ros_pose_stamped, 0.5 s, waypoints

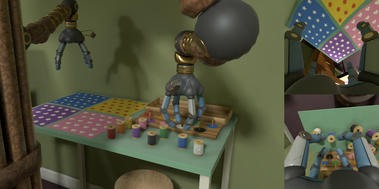R 463 -328 881, -1 0 -100, 76 65 0, 56, tips 0 -38 178, 38 0 178, 0 37 178, -37 0 178. L 662 334 1016, 0 0 -100, 0 -100 0, 195, tips 0 110 179, 110 0 179, 0 -110 179, -110 0 179. Base. Camera -404 -599 1232, 86 43 -27, 45 -89 0
right_pose: {position: {x: 0.4632, y: -0.3281, z: 0.8808}, orientation: {x: -0.416, y: -0.909, z: 0.001, w: 0.003}}
right_gripper: {position: 0.0557}
right_thumb: {thumb_x: 0.0000, thumb_y: -0.0380, thumb_z: 0.1782}
right_index: {index_x: 0.0378, index_y: 0.0000, index_z: 0.1778}
right_middle: {middle_x: 0.0000, middle_y: 0.0372, middle_z: 0.1781}
right_ring: {ring_x: -0.0371, ring_y: 0.0000, ring_z: 0.1778}
left_pose: {position: {x: 0.6617, y: 0.3338, z: 1.0165}, orientation: {x: -1.000, y: 0.000, z: 0.001, w: 0.001}}
left_gripper: {position: 0.1954}
left_thumb: {thumb_x: 0.0000, thumb_y: 0.1098, thumb_z: 0.1788}
left_index: {index_x: 0.1097, index_y: 0.0000, index_z: 0.1789}
left_middle: {middle_x: 0.0000, middle_y: -0.1098, middle_z: 0.1788}
left_ring: {ring_x: -0.1098, ring_y: 0.0000, ring_z: 0.1788}
base: {forward: 0.0000, left: 0.0000, turn_left: 0.000}

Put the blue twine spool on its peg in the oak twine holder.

right_pose: {position: {x: 0.4655, y: -0.3287, z: 0.8408}, orientation: {x: -0.442, y: -0.897, z: -0.002, w: 0.004}}
right_gripper: {position: 0.0496}
right_thumb: {thumb_x: 0.0000, thumb_y: -0.0354, thumb_z: 0.1778}
right_index: {index_x: 0.0338, index_y: 0.0000, index_z: 0.1773}
right_middle: {middle_x: 0.0000, middle_y: 0.0313, middle_z: 0.1767}
right_ring: {ring_x: -0.0331, ring_y: 0.0000, ring_z: 0.1773}
left_pose: {position: {x: 0.6617, y: 0.3340, z: 1.0165}, orientation: {x: -1.000, y: 0.000, z: 0.001, w: 0.000}}
base: {forward: 0.0001, left: 0.0000, turn_left: 0.000}
